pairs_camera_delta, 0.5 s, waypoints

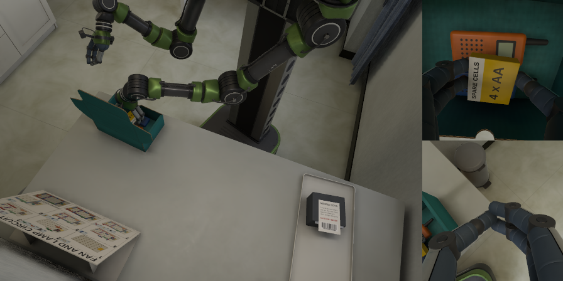R -484 -321 1216, -54 63 56, -48 -78 41, 0, tips 0 -4 144, 12 4 146, -12 4 146. L -341 -97 1266, -7 55 83, -90 -40 18, 50, tips 0 33 145, 12 -33 146, -12 -34 146. Base. Camera 1904, 4 -49 -87

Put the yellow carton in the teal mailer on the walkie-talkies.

R: position x=+0 y=+0 z=+0 thumb thumb_x=+0 thumb_y=+0 thumb_z=+0 index index_x=+0 index_y=-1 index_z=-1 middle middle_x=+0 middle_y=-1 middle_z=-1 | L: position x=+0 y=+7 z=+12 rotation rx=+0.0 ry=-0.1 rz=+0.1 grip=-15 thumb thumb_x=+0 thumb_y=-7 thumb_z=-1 index index_x=+0 index_y=+5 index_z=-1 middle middle_x=+0 middle_y=+6 middle_z=-1 | base forward=+0 left=+0 turn_left=+0.0
